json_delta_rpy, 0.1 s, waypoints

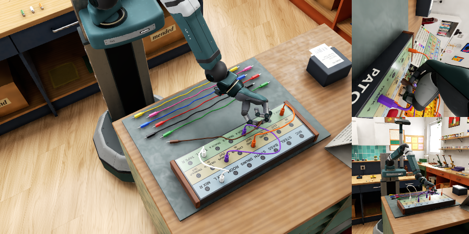R 683 320 104, 83 -18 -53, 21 98 0, 0, tips 18 35 106, 18 57 108, 6 44 63. Base. Camera 1245 -135 1147, -56 16 -81, 38 92 -7

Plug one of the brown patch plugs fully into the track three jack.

{"arm": {"position": {"x": -1.3, "y": 2.3, "z": -12.1}, "rotation": {"roll": 0.2, "pitch": -1.0, "yaw": 0.5}, "thumb": {"thumb_x": 1.0, "thumb_y": 10.0, "thumb_z": -5.2}, "index": {"index_x": 2.0, "index_y": -11.0, "index_z": -6.5}, "middle": {"middle_x": 0.0, "middle_y": -0.9, "middle_z": 0.4}}, "base": {"forward": 0.1, "left": 0.0, "turn_left": 0.0}}
